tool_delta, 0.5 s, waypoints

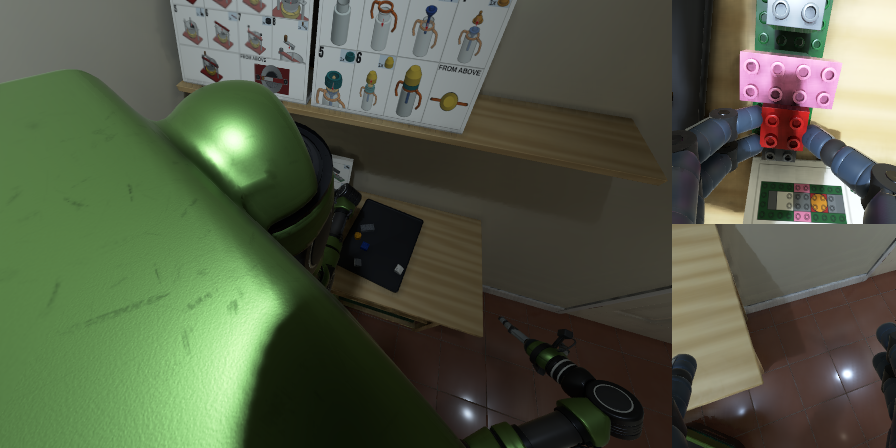R 586 751 58, 43 76 49, 83 -13 -54, 126, tips 0 -75 146, 12 74 147, -12 74 147. L -22 883 534, 0 100 0, -95 0 31, 25, tips 0 21 144, 12 -22 146, -12 -22 146. Base. Head 58 59. Camera 1805, 0 86 51, 100 0 0

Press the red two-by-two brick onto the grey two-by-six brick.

R499501500500500500500 L501500518500500500485t500479492i500519493m500519493 B500500500
